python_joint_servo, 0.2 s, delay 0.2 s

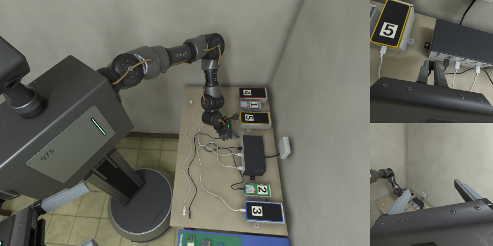R joints 100 51 -48 142 -42 -7 -71, 389 -67 746, 36 93 -7, 86 -30 41, 110. L joints 43 74 -103 109 0 -54 122, 390 534 88, 50 33 -80, 56 -83 0, 15. Torso joints 913. Base. Camera 569 10 1104, -37 36 -86, 78 62 -7
right.servo_j([1.742, 0.889, -0.833, 2.481, -0.740, -0.120, -1.242])
right.gripper.move(0.110)
left.servo_j([0.749, 1.286, -1.798, 1.899, 0.004, -0.946, 2.128])
left.gripper.move(0.015)
torso.move(0.913)
base.move(0.000, 0.000, 0.000)

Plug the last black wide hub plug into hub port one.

left.servo_j([0.723, 1.222, -1.797, 1.826, 0.029, -0.938, 2.127])
left.gripper.move(0.000)
